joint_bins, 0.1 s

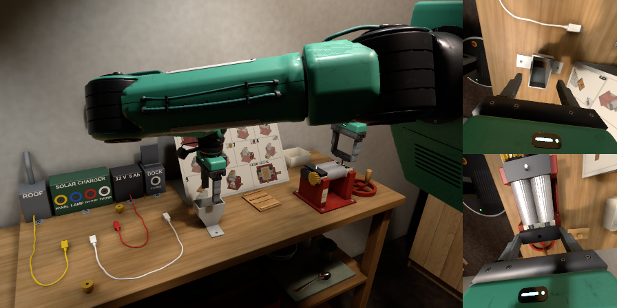R joints 82 31 -102 99 -100 75 -30, 568 -112 1013, 1 0 -100, 98 18 1, 79. L joints 68 63 -93 104 74 -70 -40, 526 374 961, 1 0 -100, 99 12 1, 74. Torso joints 812. Base. Camera -281 598 1447, 86 -31 -40, -32 -95 3

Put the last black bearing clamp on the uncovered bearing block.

127 128 128 127 129 127 126 160 128 128 128 128 128 128 128 172 128 128 128 128
